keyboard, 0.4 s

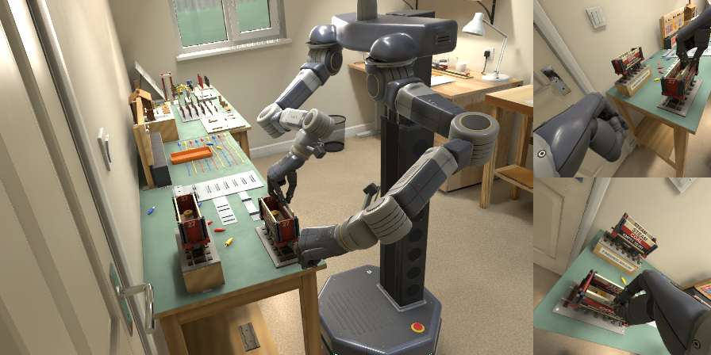R -15 574 1034, -2 100 0, -99 -2 -16, 0, tips 15 38 125, 23 51 126, 6 53 126, -11 43 56, -22 41 51. L 41 574 751, -13 92 37, 95 23 -23, 0, tips 21 -44 81, 17 -48 125, 6 -44 74, -10 -40 66, -22 -39 60. Base. Camera 719, -5 43 90, 99 11 0

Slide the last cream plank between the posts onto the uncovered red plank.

R> a1 f6 w1 k2 l1
